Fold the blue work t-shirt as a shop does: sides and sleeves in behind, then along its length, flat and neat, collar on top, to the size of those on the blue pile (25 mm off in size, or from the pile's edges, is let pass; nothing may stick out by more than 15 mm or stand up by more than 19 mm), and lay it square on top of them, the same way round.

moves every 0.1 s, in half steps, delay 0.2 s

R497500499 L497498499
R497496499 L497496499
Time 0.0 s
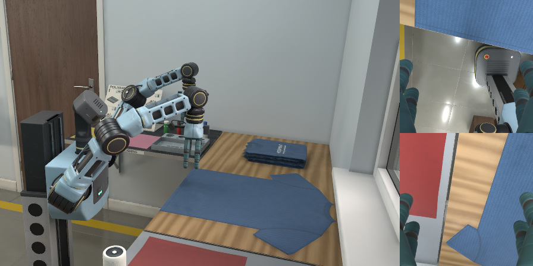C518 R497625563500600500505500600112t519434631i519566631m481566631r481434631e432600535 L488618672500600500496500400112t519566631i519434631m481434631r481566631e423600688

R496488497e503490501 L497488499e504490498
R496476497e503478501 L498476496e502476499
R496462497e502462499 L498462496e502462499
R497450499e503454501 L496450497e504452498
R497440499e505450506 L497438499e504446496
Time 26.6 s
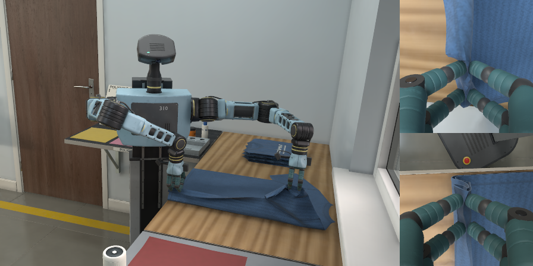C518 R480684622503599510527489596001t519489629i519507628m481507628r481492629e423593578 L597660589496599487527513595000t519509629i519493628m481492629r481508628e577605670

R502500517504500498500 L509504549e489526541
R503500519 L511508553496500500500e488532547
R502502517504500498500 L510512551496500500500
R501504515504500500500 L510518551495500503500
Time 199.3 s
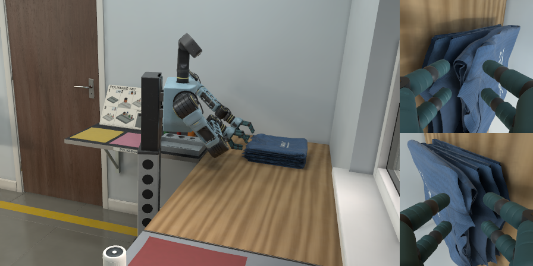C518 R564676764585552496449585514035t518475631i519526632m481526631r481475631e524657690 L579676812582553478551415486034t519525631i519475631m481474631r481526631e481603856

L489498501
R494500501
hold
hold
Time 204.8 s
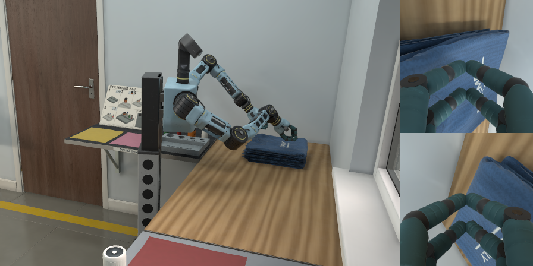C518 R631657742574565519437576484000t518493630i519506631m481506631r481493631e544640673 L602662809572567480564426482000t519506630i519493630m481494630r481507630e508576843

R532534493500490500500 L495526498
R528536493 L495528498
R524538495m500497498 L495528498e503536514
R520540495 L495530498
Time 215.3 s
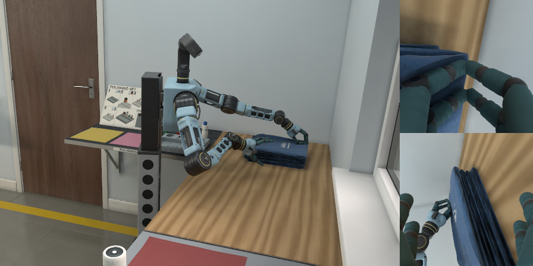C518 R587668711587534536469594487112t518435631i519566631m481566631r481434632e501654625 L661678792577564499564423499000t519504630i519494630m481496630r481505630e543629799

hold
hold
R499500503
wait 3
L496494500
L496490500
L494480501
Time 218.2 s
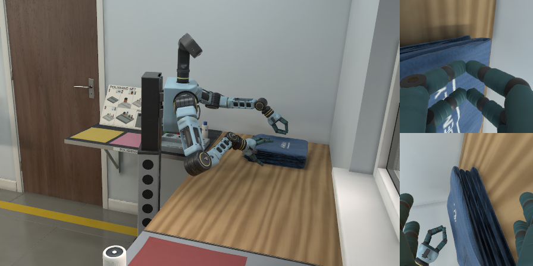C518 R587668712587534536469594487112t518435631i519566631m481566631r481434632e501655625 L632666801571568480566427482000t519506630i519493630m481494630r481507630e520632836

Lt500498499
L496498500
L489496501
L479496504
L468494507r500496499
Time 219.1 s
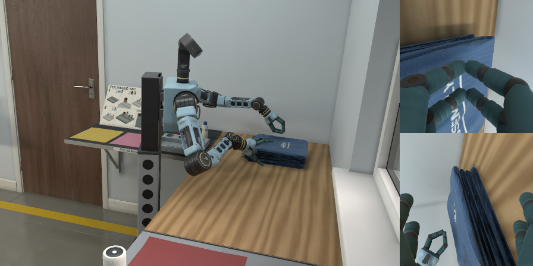C518 R587668712587534536469594487112t518435631i519566631m481566631r481434632e501655625 L626666803571568480565426482000t519506630i519492630m481494630r481507630e516632839

L439506513
L445510512
L452514511
L458518510499500498500
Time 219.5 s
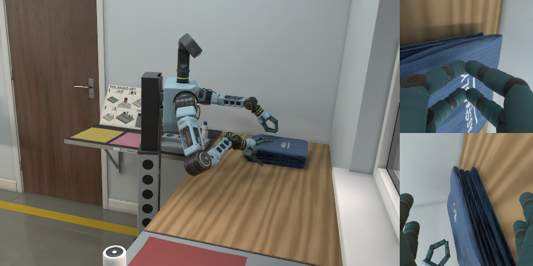C518 R587668712587534536469594487112t518435631i519566631m481566631r481434632e501655625 L616666806572567480565426482000t519506630i519492630m481493630r481507630e507629846

L462522508m500503499
L468526507i500504499
L473530505
L479532504499502498500
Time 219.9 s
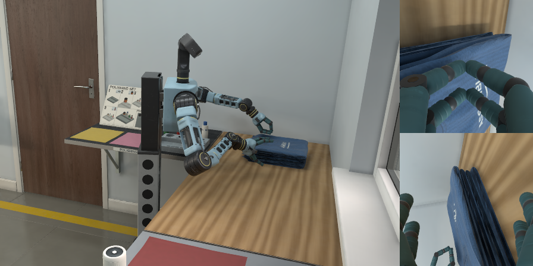C518 R587668712587534536469594487112t518435631i519566631m481566631r481434632e501655625 L609669808572566480564425482000t519506630i519492630m481493631r481507630e501626849

L485534501m500504498
L489530501t500494498i500509496m500510496r500491496
L493526499t500485492i500522487m500522487r500478487
L497518499t500477487i500532477m500532477r500468477
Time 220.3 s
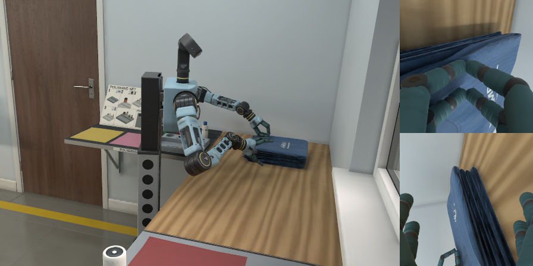C518 R587668712587534536469594487112t518435631i519566631m481566631r481434632e502655625 L607674808572566479563425482000t519506630i519493631m481493631r481507630e497626850

L497512499t500478487i500532477m500532477r500468477
Lr500468477
Lt500479487i500532477
hold
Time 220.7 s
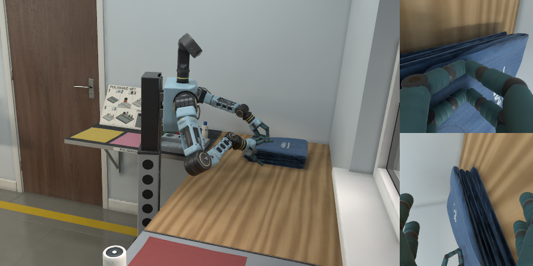C518 R587668712587534536469594487112t518435631i519566631m481566631r481434632e502655625 L606678808572566479563425482000t519504629i519494630m481495630r481505630e497627850

Lt500478487i500533477m500532477r500467477
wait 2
L499494498
L499488498
L497476499
L497464499501500497500
L496452500
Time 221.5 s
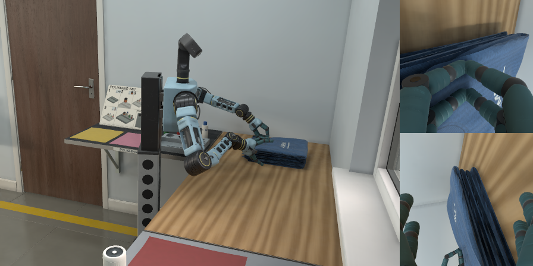C518 R587668712587534536469594487112t518435631i519566631m481566631r481434632e502655625 L606678808572566479563425482000t519504630i519494630m481495630r481505630e497627850

L494444501
L493440504499500498500
L491438505i500533477r500468477
L489440505499500498500t500485491i500525484m500525484r500476484
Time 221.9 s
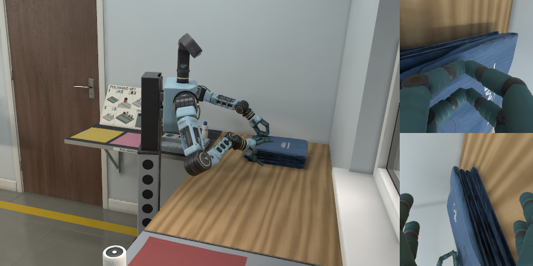C518 R587668712587534536469594487112t518435631i519566631m481566631r481434632e501655625 L606671809573565479563424482000t519503630i519494630m481495630r481505630e496624851

L485442505t500498498i500508495m500507495r500493495
L483448506499500498500t500511501i500492500m500491500r500509500
L481450507t500510501i500492501m500491501r500509501
L480454510499500498500t500513501i500487501m500487501r500513501
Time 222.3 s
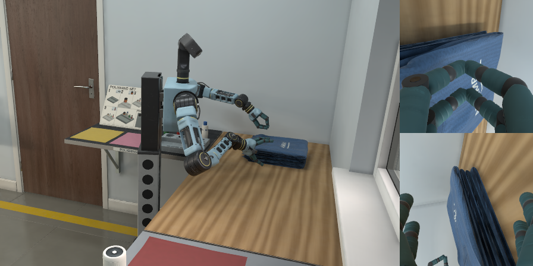C518 R587668712587534536469594487112t518435631i519566631m481566631r481434632e501655625 L604661810574565479562424482000t519504630i519494630m481495630r481505630e494619853

L477458512t500507501i500492501m500491501r500509501
L475460513499500498500t500508500i500490500m500490500r500510500
L473464514t500506500r500507500
L471466514t500507500i500492500m500493500r500508500
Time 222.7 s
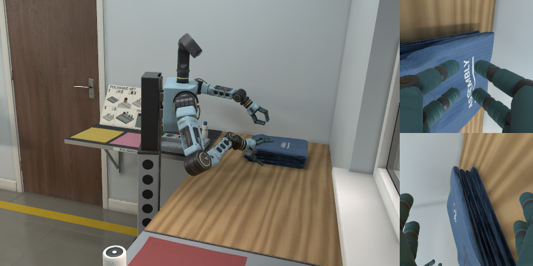C518 R587668712587534536469594487112t518435631i519566631m481566631r481434632e501655625 L601653812574564479561423483018t519517631i519483631m481483631r481516631e491614855

L470470515501500497500t500505500m500495500
L468474516t500506500i500494500m500494500r500506500
L465478520t500505500i500494500m500494500r500505500
L463480521t500506500i500493500m500493500r500506500
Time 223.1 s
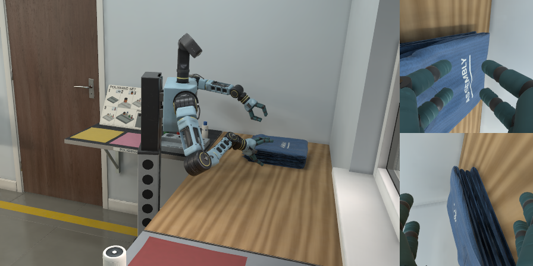C518 R587668712587534536469594487112t518435631i519566631m481566631r481434632e502655625 L597648814575563479561422483033t519525631i519475631m481476631r481525631e485607856

L462484522499500498500t500505500i500494500m500494500r500506500
L459486521t500506500i500494500m500493500r500507500
L460490523t500505500i500495500r500506500
L461492520t500507500i500493500m500493500r500507500
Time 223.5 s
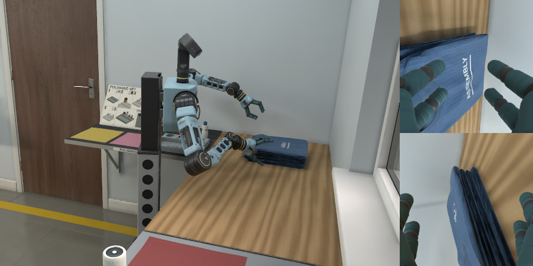C518 R587668712587534536469594487112t518435631i519566631m481566631r481434632e502655625 L591644818575562479560422483046t519531631i519469631m481469631r481531631e478598856

L469496518
L475498513t500507500i500493500m500493500r500507500
L484498508i500494500
L490498503t500506500i500493500m500493500r500507500
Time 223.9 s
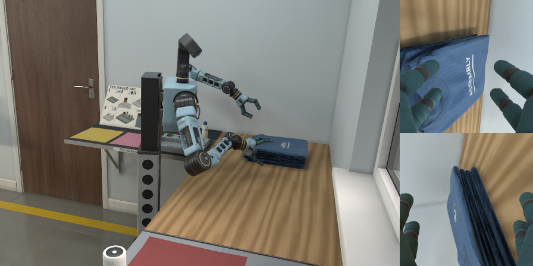C518 R587668712587534536469594487112t518435631i519566631m481566631r481434632e502655625 L585643822576562479559421484060t519538631i519462631m481462631r481538631e472590854

hold
Lt500503500
hold
hold
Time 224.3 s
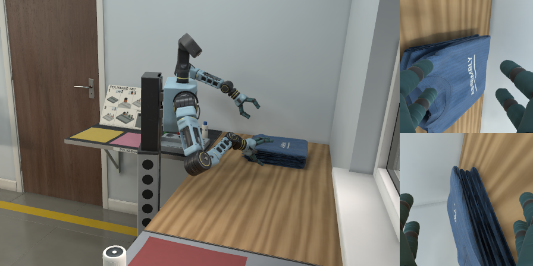C518 R587668712587534536469594487112t518435631i519566631m481566631r481434632e502655625 L583643823576562479560421484072t519544631i519456631m481456631r481544631e470588853

Lt500504500i500496500m500496500r500504500
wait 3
Lt500504500i500495500m500496500r500504500
Li500496500m500496500r500504500
hold
hold
Lt500504500i500496500m500495500r500505500
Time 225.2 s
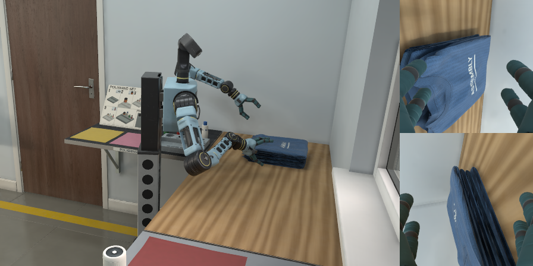C518 R587668712587534536469594487112t518435631i519566631m481566631r481434632e502655625 L583643823576562479560421483089t519553631i519448631m481448631r481552631e470588853

Li500496500m500496500r500504500
hold
hold
Lt500504500i500496500m500496500r500504500
Li500496500m500496500
hold
hold
Lt500503500i500496500m500496500r500504500
Lt500503500
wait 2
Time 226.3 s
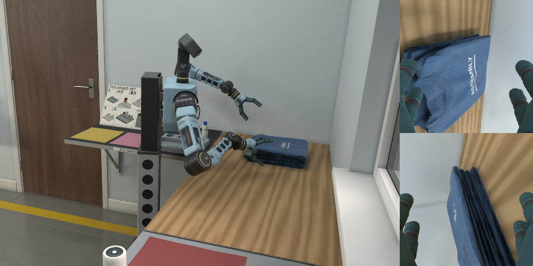C518 R587668712587534536469594487112t518435631i519566631m481566631r481434632e502655625 L583643823576562479560421483108t519562631i519438631m481438631r481562631e470588853

Lt500503500i500497500m500497500r500503500
hold
Li500498500m500498500
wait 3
R497496499t500505500i500495500m500495500r500505500 Lt500495500i500505500m500505500r500495500
R498494501499500503500 L499500498
R496490506499502503500t500505500 L503500496t500495500i500505500m500505500r500495500
R496486511498502505500t500504499i500496499m500497499r500503499 L504502496t500495500i500504500m500505500r500495500
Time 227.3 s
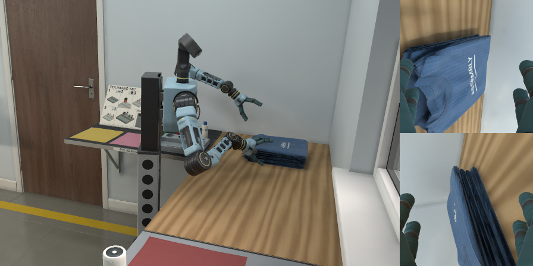C518 R587668712587534536469594487110t518437631i519564632m481563632r481436632e502655625 L583643823576562479560421483112t519564631i519436631m481436631r481564631e470588853

R495482516499504507500t500504500i500496500m500496500r500503500 L505502493501500502500t500495500i500504500m500505500r500495500
R497478520497504508500t500505500i500496500m500496500r500504500 L507504492t500496500i500504500m500505500r500495500
R496476522497504508500t500506500i500495500m500496500r500504500 L511504490502500504500t500496500i500504500m500505500r500496500
R495476525496504511500m500496500r500504500 L511504490t500496500i500504500m500505500r500496500
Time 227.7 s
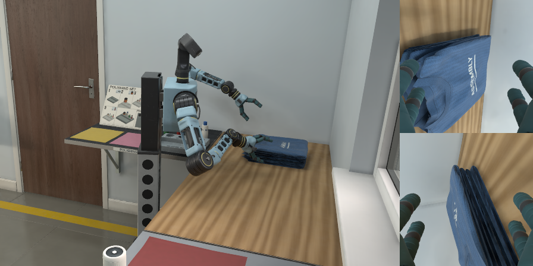C518 R587666714586537534465593487099t518443631i519558631m481559631r481441631e504655627 L584644822575562479560422483100t519557631i519441631m481442631r481558631e471589854

R495476525496504511500t500505500i500496500m500496500r500504500 L510506488500500504500t500496500i500504500m500505500r500496500
R494476528496506511500t500505500i500496500m500496500r500504500 L510506488t500496500i500504500m500505500r500496500
R494478528498506510500t500505500i500496500m500496500 L510506488502500504500t500496500i500504500m500505500r500496500
R495480530498504510500t500505500i500495500m500496500r500504500 L510506488502500504500t500496500i500504500m500505500r500496500
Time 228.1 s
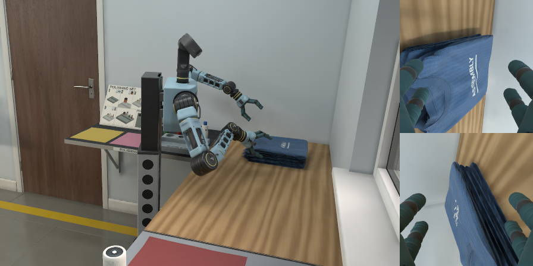C518 R586662718585543531460590486088t518449631i519554631m481554631r481446632e509657632 L586645821574564479562423483090t519553631i519446631m481448631r481553631e474592855

R497482529496504511500t500505500i500495500m500496500 L510508488502500504500t500496500i500504500m500505500r500496500
R497484529496504511500t500505500i500495500m500496500r500504500e526512552 L510508488t500496500i500504500m500505500r500496500
R497484529496506511500t500505500i500495500m500496500r500504500 L511508486502500504500t500496500i500504500m500505500r500496500
R495484530498506510500t500505500i500495500m500496500 L509508487t500496500i500504500m500505500r500496500
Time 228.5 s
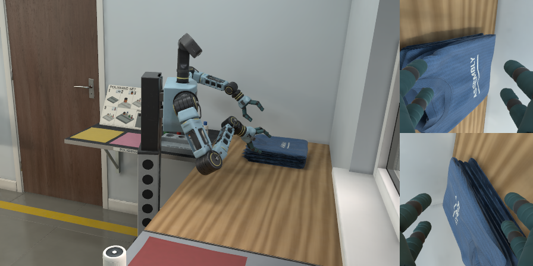C518 R586659723583549528454587486077t518455631i519549631m481550631r481449632e514660640 L588646819573566480563425482081t519548631i519450631m481453631r481549631e477595855

R495486530498504510500t500505500i500495500m500496500r500504500 L509508487500500504500t500496500i500504500m500505500r500496500
R496488531496504511500t500505500i500495500m500496500r500504500 L510508488t500495500i500504500m500505500r500496500
R496488531496504511500t500505500i500495500m500496500 L510510488502500504500t500495500i500504500m500505500r500496500
R496490531496506511500t500505500i500495500m500496500r500504500 L509510487502500504500t500495500i500504500m500505500r500495500
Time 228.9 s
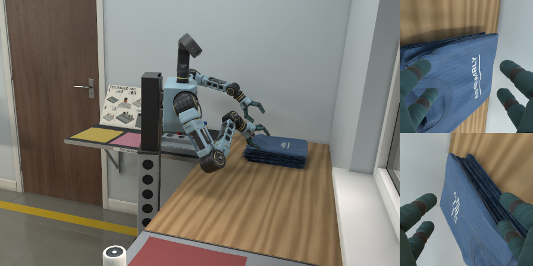C518 R585657728581554525448584486066t518461631i519543631m481546631r481453631e518661649 L590648817571568480565426482072t519543631i519454631m481458631r481545631e480599856

R496492531498504510500t500505500i500495500m500496500r500504500 L509512487502500504500t500495500i500504500m500505500r500495500
R497494530498504510500t500505500i500495500m500496500r500504500 L509512487502500504500t500495500i500504500m500505500r500495500
R497496530497504508500t500505500i500495500m500496500r500504500 L509512487t500495500i500504500m500505500r500495500
R497498530496506511500t500505500i500495500m500495500r500504500 L509512487502500504500t500495500i500505500m500505500r500495500
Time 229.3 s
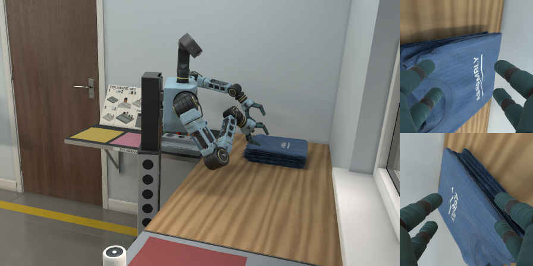C518 R585656734578559521442581486054t518467631i519538631m481541631r481457631e523661657 L592650816569569480567428481062t519537631i519459631m481464631r481540631e483604856

R497498530496506511500t500505500i500495500m500495500r500504500 L507514487t500495500m500505500r500495500
R496500531496504511500t500505500i500495500m500495500r500504500 L507514487500500504500t500495500i500505500m500505500r500495500
R497502529498504510500t500505500i500495500m500495500r500505500 L507516487t500495500i500505500m500505500r500495500
R496502527498504510500t500505500i500495500m500495500r500505500 L507516487502500504500t500495500i500505500m500505500r500495500
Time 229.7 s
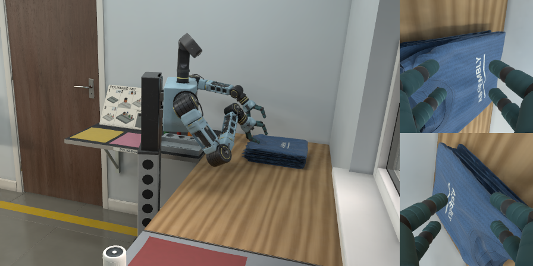C518 R585656739574564518437577486043t518473631i519533631m481536631r481461631e526660665 L594653814568571481568429481052t519531631i519463631m481469631r481535631e486608856

R497504526498504510500t500505500i500495500m500495500r500505500 L507516487502500504500t500495500i500505500m500505500r500495500
R497506526496504511500t500505500i500495500m500495500r500505500 L507516487502500504500t500494500i500505500m500505500r500495500
R498508528497504508500t500505500i500494500m500495500r500505500 L505518488502500504500t500494500i500505500m500506500r500494500
R496510527497504508500t500505500i500494500m500494500r500505500e500496540 L505518488502500504500t500494500i500505500m500505500r500494500
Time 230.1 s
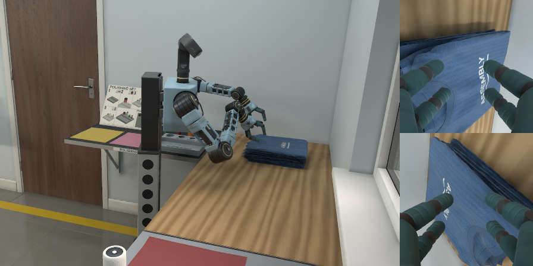C518 R585656744571568515433573487033t518478631i519528631m481532631r481466632e528658672 L595656812567572481569431481042t519526631i519468631m481474631r481530631e489612855

R497512524497504508500t500505500i500494500m500494500r500506500 L505520488t500494500i500506500m500505500r500494500
R497514524497504508500t500505500i500494500m500494500r500506500 L506520490501500502500t500494500i500506500m500505500r500494500
R497516521t500505500i500494500m500494500r500506500 L504520491t500494500i500506500m500505500r500494500
R497518521t500505500i500494500m500494500r500506500 L504522489t500494500i500506500m500505500r500494500
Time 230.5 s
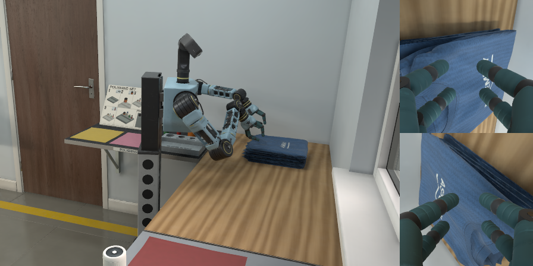C518 R584659749567573512428569487019t518485631i519521631m481525631r481472632e528657678 L596659810565574482571432480027t519518631i519474631m481480631r481523631e492616854

R498520519t500505500i500494500m500494500r500506500 L503522492t500494500i500506500m500505500r500494500
R497522517t500505500i500494500m500494500r500506500 L504524489t500494500i500506500m500505500r500494500
R497522517t500505500i500494500m500494500r500506500 L503524492t500494500i500506500m500505500r500494500
R498526514t500504500i500494500m500494500r500506500 L503526492t500494500i500506500m500505500r500494500
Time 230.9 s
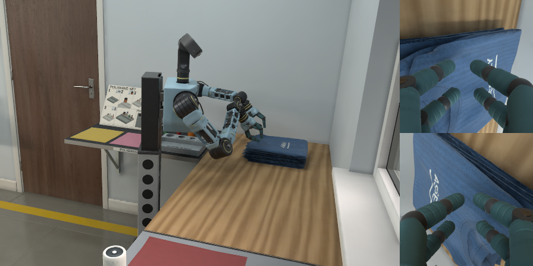C518 R584662753566574511427567487006t518491631i519514631m481518631r481479632e528657682 L597663809565574482571433480013t519511631i519481631m481486631r481516631e493618854

R498528514i500494500m500494500r500506500 L501526493i500506500m500505500r500494500
R497530513i500494500m500494500r500506500 L501526493i500506500m500505500r500494500
R496530511501500502500m500494500r500506500 L502528495i500506500m500505500r500494500
R497532508m500494500r500506500 L502528495i500506500
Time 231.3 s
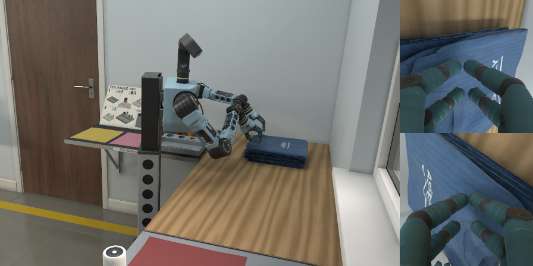C518 R584667756566574511427567487000t518495631i519509632m481512631r481486632e527657683 L598668808565574482571433480000t519504631i519488631m481491631r481509631e494621853

R498534505m500495500r500506500 L500530496i500504499m500501499r500498499
R497536504m500498499r500504499 L500530496t500496498i500507497m500507497r500492497
R498534501t500505498i500492497m500495498r500505498 L498526496t500484491i500522487m500523487r500477487
R498528501t500504498i500493497m500496498r500504498 L498522496t500476485i500532478m500533477r500467477
